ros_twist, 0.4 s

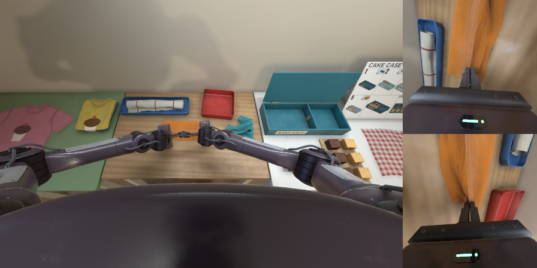R 520 -19 32, 57 0 -82, 81 11 57, 2. L 500 167 33, 57 0 -82, -81 -12 -57, 2. Base. Head 0 62. Camera 120 1 756, 47 0 -88, 0 -100 0

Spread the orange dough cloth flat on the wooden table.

right_twist: {linear: {x: -0.011, y: -0.003, z: -0.013}, angular: {x: -0.01, y: -0.03, z: 0.00}}
right_gripper: {position: 0.002}
left_twist: {linear: {x: -0.013, y: -0.005, z: -0.012}, angular: {x: 0.00, y: -0.02, z: 0.00}}
left_gripper: {position: 0.002}
cmd_vel: {linear: {x: 0.000, y: 0.000}, angular: {z: 0.000}}
head: {pan: 0.00, tilt: 0.00}
